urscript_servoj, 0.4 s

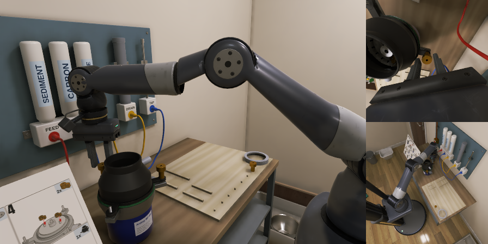R joints -28 62 28 -1 90 85, 634 296 177, 0 -1 -100, 84 54 0, 33. Torso joints 484. Base. Camera 100 582 457, 61 -73 -29, -77 -63 -4
servoj([-0.4802, 1.0905, 0.4886, -0.0131, 1.5642, 1.4753])
rq_move(177)
set_torso([0.484])
set_base([0.000, 0.000, 0.0000])

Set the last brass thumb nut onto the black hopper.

servoj([-0.5197, 0.8244, 0.8694, -0.2530, 1.2835, 1.6653])
set_base([0.000, 0.000, 0.0001])
